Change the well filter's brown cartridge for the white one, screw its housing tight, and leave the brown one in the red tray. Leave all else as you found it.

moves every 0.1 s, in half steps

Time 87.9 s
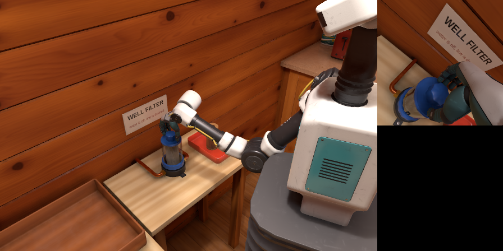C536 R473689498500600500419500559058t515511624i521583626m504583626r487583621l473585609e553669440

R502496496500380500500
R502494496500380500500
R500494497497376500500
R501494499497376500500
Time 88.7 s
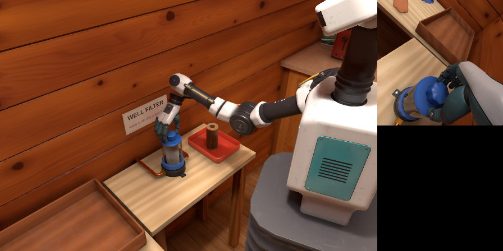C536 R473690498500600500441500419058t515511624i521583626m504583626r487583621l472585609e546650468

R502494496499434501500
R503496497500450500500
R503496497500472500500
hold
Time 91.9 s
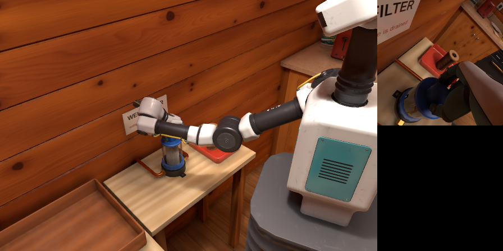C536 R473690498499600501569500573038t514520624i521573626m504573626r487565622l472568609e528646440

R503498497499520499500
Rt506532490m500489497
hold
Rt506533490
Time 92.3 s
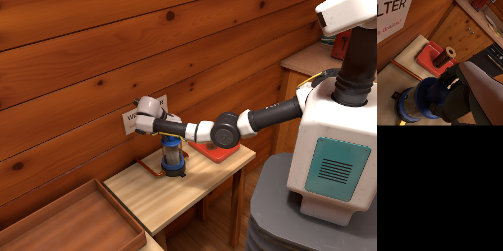C536 R473690498499600501572500569038t514520624i521573626m503572625r487565622l472568609e526643441

Rt503520495i499488497m501494498
R503496497t500503500i500498500m500499500
R503494497499494499500t500498500i500502500m500502500r500502500l500502500
R503494497500478500500t500497500i500504500m500504500r500504500l500504500
R502496496500452500500t500493500i500508500m500508500r500511500l500512500
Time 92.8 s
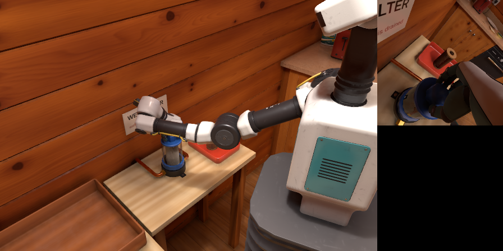C536 R473690498500600500570500571043t514517624i521575626m503574626r487566622l472569609e527645441

R502496496500422500500t500491500i500508500m500509500r500512500l501514500
R500496494500402500500t500494500m500506500r500513500
R502496496500388500500t501498500i500502500l500506500
R500498497501382501500t501501500
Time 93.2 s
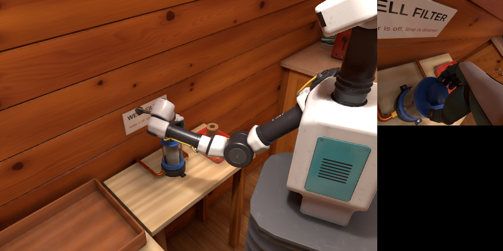C536 R473690497500600499513501599059t514509624i521583626m504583626r487582622l473584609e538660434

R501496499501380501500
R500496497501380501500t500501500
R500494497503380500500
R500496497500380500500
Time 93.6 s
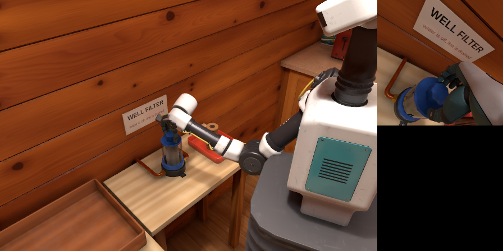C536 R473690498500600500436500577058t515510624i521583626m504583626r487583622l472585610e551669437

R500496497500380500500
R502496496500380500500
R502496496500378500500
R503496497497376500500
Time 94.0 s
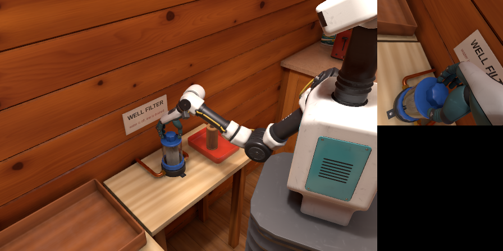C536 R473690497500600501400500505058t515510624i521583626m504583626r487583622l472585610e558667454

R501494499497376500500
R501494499497380500500
R501494499497392500500
R501492499497406500500
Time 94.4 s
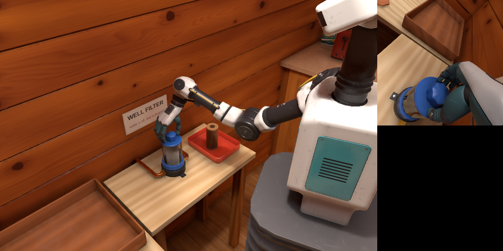C536 R473690498500600501428501431058t515510624i521583626m504583626r487583622l472585610e549653467

R502492496499420501500
R502494496500438500500
R503496497500456500500
R503496497500478500500
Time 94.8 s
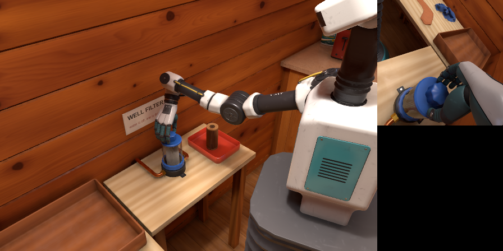C536 R473690498500600500466500406058t515510624i521583626m504583626r487583622l472585610e537637469

hold
hold
hold
hold
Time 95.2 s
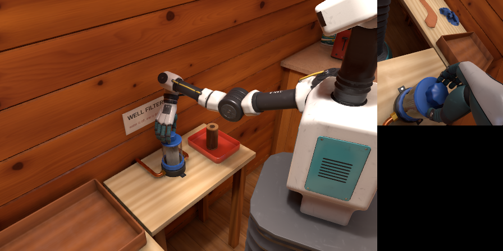C536 R473690498500600500468500405058t515510624i521583626m504583626r487583622l472585610e536636469

R502496496500504500500t500510500i500491500m500490500r500490500l500492500
R502496496500508500500t500512500i500488500m500488500r500488500l500489500
R503498497501514501500t500511500i500488500m500487500r500488500l500490499
R503496497501520501500t500501500i500497500m500494500r500495500l500492499
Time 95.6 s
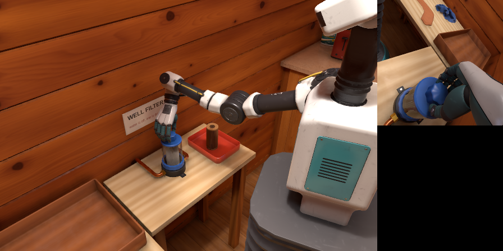C536 R473690498499600500462500407040t514518625i522574626m503573626r487571622l472573609e537639469

R503496497501536499500t501507499i499494499m501498499r500496500l500495500
R501498499501554499500t503523494i499487497m501495497
R501498499500576500500t505537487i499480494m501490496
R503498497500592500500t505539485i499477493m500488496
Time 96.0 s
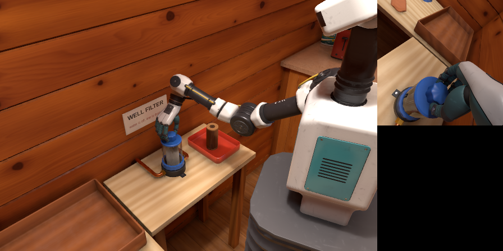C536 R473690498500600500428500431038t515521624i522575626m504573625r487568622l472570609e547651468

R502498496500606500500t505539485i498474492m500486495r500497500l500498500
R500498494500614500500m500485496
R499498493500620500500
R499498496500624500500t505536487i499475493m501486496
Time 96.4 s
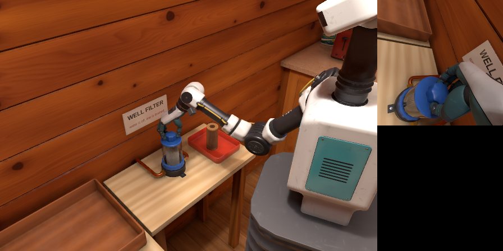C536 R474690498500600500400500491037t514522624i521575626m503573626r487565622l472568609e558666458

R499498496500624500500t505533489i500476494m501487496
R497500497501620499500t504531489i500477494m501488496
R497500497501618499500t504530491i499478495
R499500499501618499500t504529491i499479495m501489497
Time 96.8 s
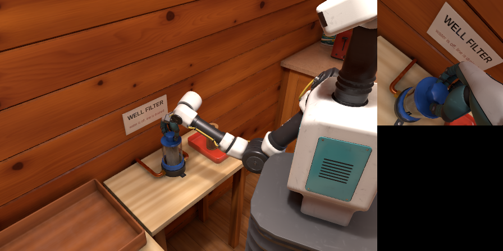C536 R474690498499600500434500575038t514521624i521574626m503573625r487565622l472568609e553669439

R499500499500622497500i499480495
R499500499500626497500t504529491i499481495
R499500499500624497500t504528492m500490497
R500500497500620497500
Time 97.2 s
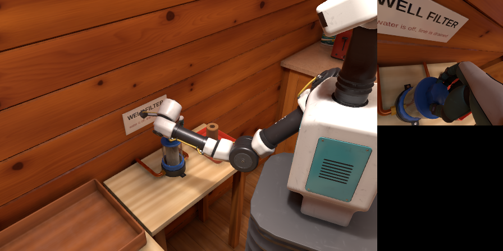C536 R473690498499600500511500599038t514520624i522573626m503572625r487565622l472568609e541662434

R500500497500614497500t505531491i499481495
R501500499500602497500
R501498499499580499500
R501498499499552499500t506532490i499480495m501489497
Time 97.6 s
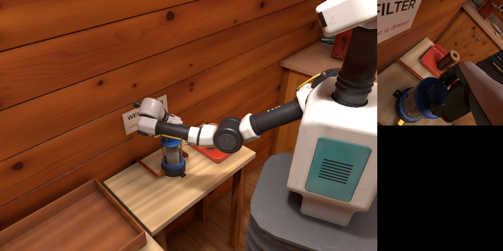C536 R473690498499600501568500573038t513520624i522573626m503572625r487565622l472568609e528646440

hold
R503498497
hold
hold
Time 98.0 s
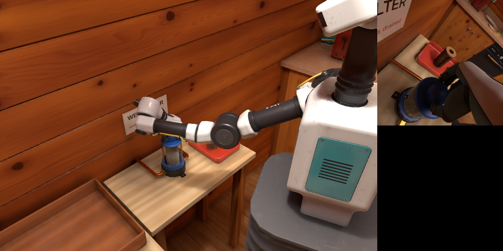C536 R473690498499600501572500570038t513520624i522573626m503572625r487565622l472568609e526643441

R501496499t505523494i499486497m500493498
R501494499499498499500t501507499i500496499m500498499
R503494497499484499500t500499500i500501500m500501500r500501500l500501500
R503494497499464499500t500497500i500503500m500503500r500504500l500504500
R502496496499438499500t500495500i500505500m500505500r500507500l500507500
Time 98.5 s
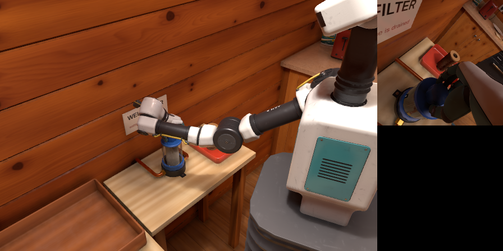C536 R473690498499600500560500580044t514516624i522576626m503575626r487568622l472570609e528647440

R502496496500414500500t500490500i500510500m501511500r500517500l500514500
R503498494500396500500t501492500i500506500m501508500r500512500l501512500
R502496496503388500500t501497500m501504500r500509500
R501496499503384500500t501501500i499500500l500504500
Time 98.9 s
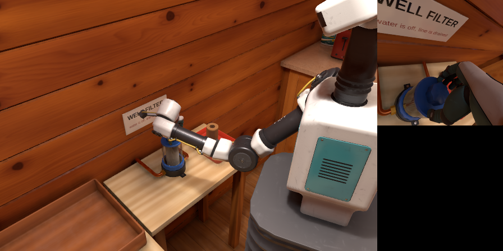C536 R473690497500600500493500600059t514509624i522583626m504583626r487582622l473584609e540661434

R501496499501382501500
R501496499500380500500
R500494497500382500500
R500494497500382500500
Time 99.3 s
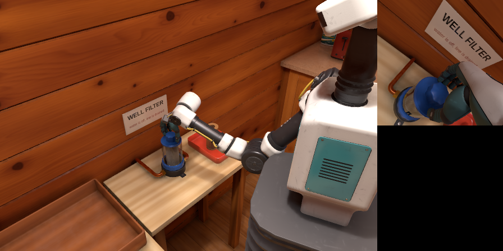C536 R474690498500600500423500563058t515510624i521583626m504583626r487583622l472586610e553669439

R499496496500382500500
R500496497500382500500
R500494497499380501500
R501494499497380500500
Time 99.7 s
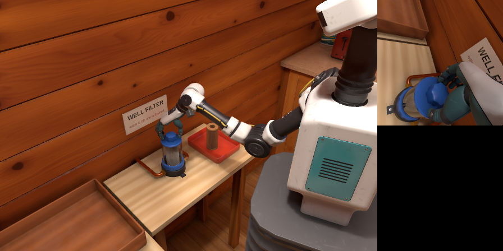C536 R473691498500600501401500487058t515510624i521583626m504583626r487583622l472586610e558666456

R501494499497384500500
R501494499497392500500
R502494496497404500500
R502494496499426501500
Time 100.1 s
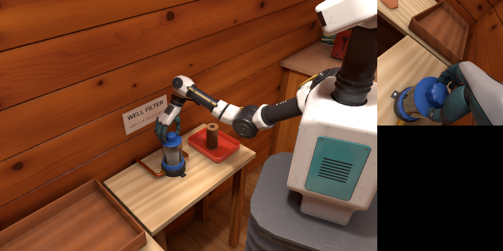C536 R473691498500600500433500426058t515510624i521583626m504583626r487583622l472586610e549653467

R502494496500448500500
R503494497500474500500
hold
hold
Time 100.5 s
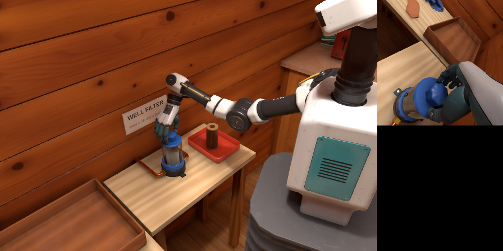C536 R473690497500600500447500416058t515510624i521583626m504583626r487583622l472586610e543646468

hold
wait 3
R500498497
hold
hold
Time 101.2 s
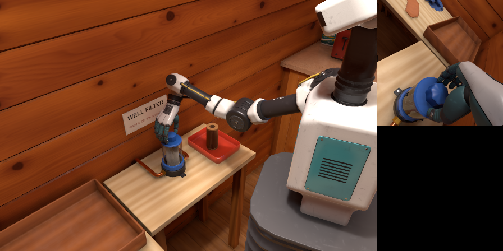C536 R473690498500600500446500416058t515510624i521583626m504583626r487583622l472586610e543646468

hold
Rt500513500i500489500m500488500r500488500l500490500
hold
Rt500512500i500488500m500487500r500488500l500491499
Rt500498500i500499500m500498500
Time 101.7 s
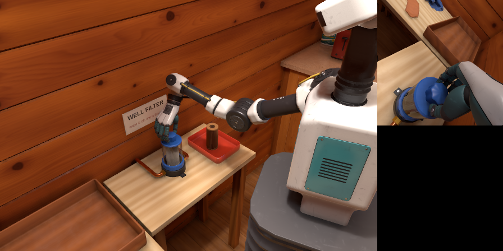C536 R473690498500600500446500416041t515518625i521575626m504573626r487571622l472575609e543646468

Rt501514497i500491498m500497498l500495500
Rt503530491i500484496m500493497
Rt504541485i499478494m500489496
Ri499478493
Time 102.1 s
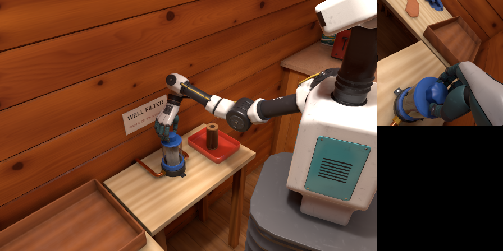C536 R473691498500600500446500416038t515521624i521574626m504573625r487568622l472571609e543646468

R502496496500512500500t504540485i499475493m501486496r500497500l500497500
R502498496500536500500t504539485m501486496
R502498496501566499500t504538486
R502500496501594499500t504536487i499476494m500487496
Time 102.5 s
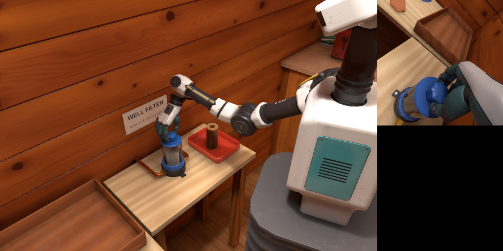C536 R473691498500600500428500430038t514521624i522574626m504573626r487565622l472568609e549653467

R500500497500610500500t504533488i499478494m500488496
R499500496500614500500t504532490i498479495m500488497
R499500496500606500500t505530491i498480495m500489497
R499500496501588501500
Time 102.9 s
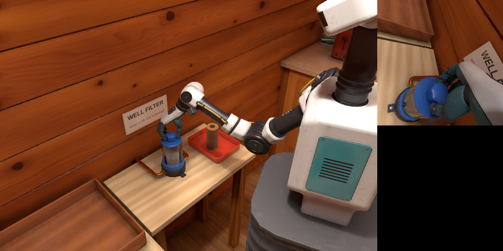C536 R474691498500600500400500497038t514521624i521574626m504573626r487565622l472568609e558666456

R500500497503570500500t505529491i499481495
R500500497501554499500
R499500499501546499500t505528492
R499500499500542500500t506530491
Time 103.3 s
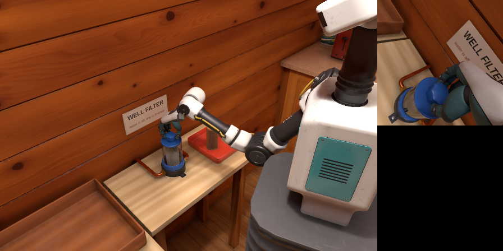C536 R473691497499600500407499537038t512520624i521573625m504573625r487565622l472568609e557669447

R501500499500542500500
R501500499500542500500t509531491
R500500500501542499500
R500500500500544497500t512531491
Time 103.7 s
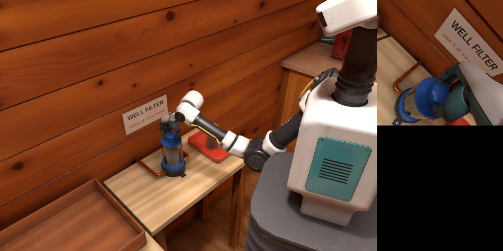C536 R473691497499600500420499560038t510520624i522573625m504573626r487565622l472568609e555670441

R503500500500542497500
R503500500501540499500
R503500500501532499500t514531491
R501500499501520499500
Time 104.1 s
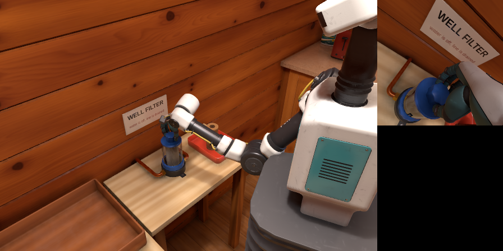C536 R473691497499600500438499578037t507521624i523573625m504573626r487565622l472568609e551669437

Rt518530491
hold
Rt519530491
R501498499t514525494i498486497m500492498
Rt506509499i499494499m500497499
R500496497t500499500i500501500m500501500r500501500l500501500
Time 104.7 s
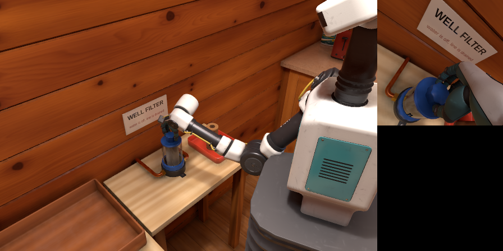C536 R473691498500600501440499580037t508520624i523573625m504573626r487565622l472568609e551669436

R500494497t500497500i500503500m500503500r500503500l500503500
R502490496t500496500i500505500m500505500r500506500l500506500
R502476496t504485500i499515500m500514500r500519500l499520500
R502458496t506479500i498520500m500519500r500526500l499522498
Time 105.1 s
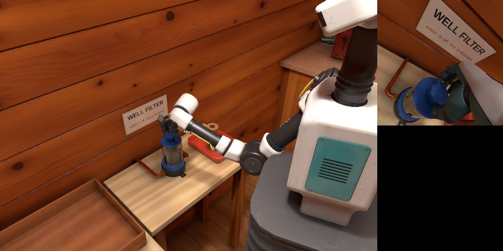C536 R473689498500600500441500580052t508514624i523580626m504580626r487574622l471577610e550668436

R503440497499500501500t506485500i498514499l501516497
R511428498496500504500r500511499
R538438497488500516500i499501500
R569452499480500529500l501501500
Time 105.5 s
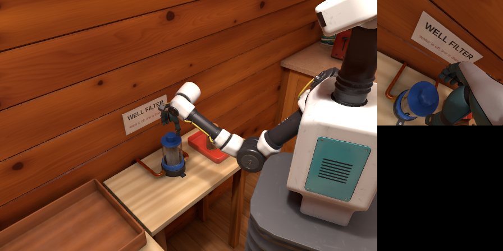C536 R476677497495600497441500581081t514499624i521595625m504594626r487595622l472593607e550667439

R593472498473500536500l500501500
R601482497471498540500t501501501l500502499
R594490496473498536500
R581494494475498531500
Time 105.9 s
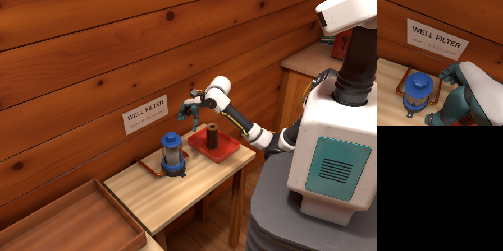C536 R494674497470593480441499580081t515499625i521595626m504594626r487595622l473593608e580675455

R567494493477500529500
R554496491481500523500
R544496492484498518500
R524496494490498512500
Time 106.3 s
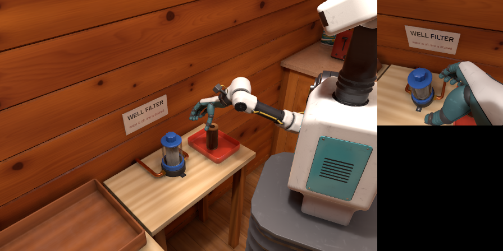C536 R505673496456584468440499580080t515500625i521595626m504594626r487595622l473592608e614663472

R509498498
hold
hold
hold
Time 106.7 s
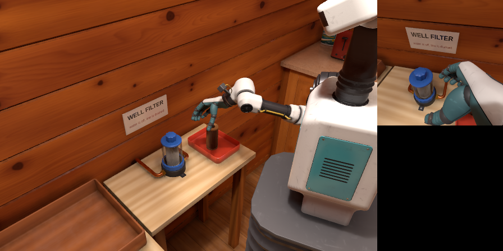C536 R506672496454582466440500580080t515500625i521595626m504594626r487595622l473592608e619659475

R499498499
hold
R499498499
hold
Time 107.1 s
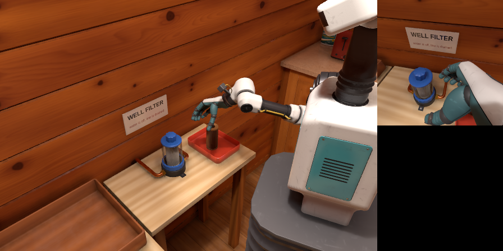C536 R506673496454582466440499580080t515500625i521595626m504594626r487595622l473592608e619659475

R496498498
hold
hold
hold
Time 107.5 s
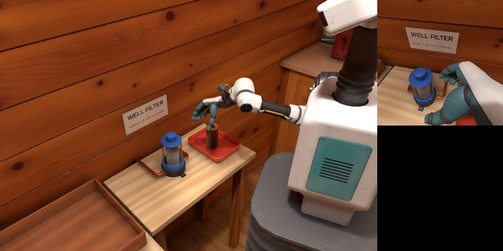C536 R506673496454582466440500580080t515500625i521595626m504594626r487595622l473592608e619659475

hold
hold
hold
hold
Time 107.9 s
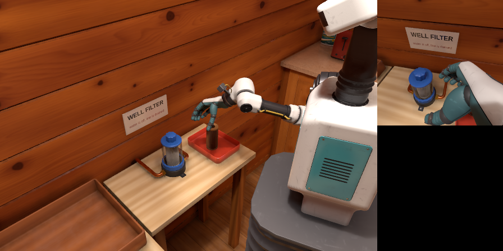C536 R506673496454582466440500580080t515500625i521595626m504594626r487595622l473592608e619659475

hold
hold
hold
hold
